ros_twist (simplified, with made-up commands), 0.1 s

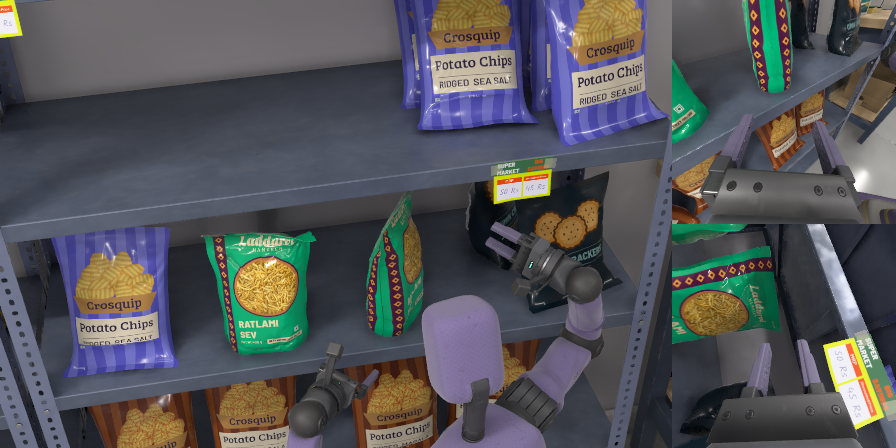R 237 -304 1203, 97 11 23, -23 -1 97, 30. L 369 -49 991, 20 -96 -18, -97 -17 -17, 68. Camera -456 900 2249, 54 -60 -59, -76 -64 -4

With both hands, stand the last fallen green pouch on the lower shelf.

finished: true
